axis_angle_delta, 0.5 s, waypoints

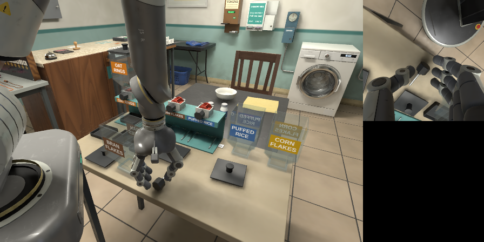R 346 152 69, 0 0 -100, -94 35 0, 38, tips 0 -31 176, 30 29 178, 0 29 178, -30 29 178. Base. Camera 224 -300 512, 35 80 -48, 91 -40 0

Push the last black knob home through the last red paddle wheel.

position: 0.1 0.0 -4.3; rotation: -0.17 0.69 0.71 0.1; gripper: 3.8; thumb: 0.0 0.0 0.0; index: 0.0 0.0 0.0; middle: 0.0 0.0 0.0; ring: 0.0 0.0 0.0
